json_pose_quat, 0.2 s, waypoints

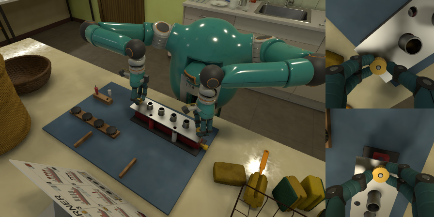R 349 -231 113, 0 0 -100, -100 3 0, 18, tips 0 -18 145, 12 17 146, -12 16 146. L 431 51 112, 0 -1 -100, -85 -53 1, 18, tips 0 18 145, 12 -17 146, -12 -18 146. Base. Camera 970 66 683, -71 -21 -67, -31 95 2
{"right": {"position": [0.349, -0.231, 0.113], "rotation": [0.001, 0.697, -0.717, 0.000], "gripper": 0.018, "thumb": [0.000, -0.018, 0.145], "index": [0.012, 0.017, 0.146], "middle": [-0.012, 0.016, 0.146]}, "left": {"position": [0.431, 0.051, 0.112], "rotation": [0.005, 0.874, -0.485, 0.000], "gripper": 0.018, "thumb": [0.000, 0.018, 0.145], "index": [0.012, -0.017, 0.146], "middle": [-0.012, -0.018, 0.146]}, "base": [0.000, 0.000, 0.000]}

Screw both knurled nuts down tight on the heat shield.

{"right": {"position": [0.348, -0.231, 0.113], "rotation": [0.001, 0.521, -0.853, 0.000], "gripper": 0.003, "thumb": [0.000, -0.009, 0.141], "index": [0.012, 0.010, 0.144], "middle": [-0.012, 0.010, 0.144]}, "left": {"position": [0.431, 0.052, 0.112], "rotation": [0.005, 0.743, -0.669, -0.001], "gripper": 0.003, "thumb": [0.000, 0.008, 0.141], "index": [0.012, -0.010, 0.144], "middle": [-0.012, -0.009, 0.144]}}
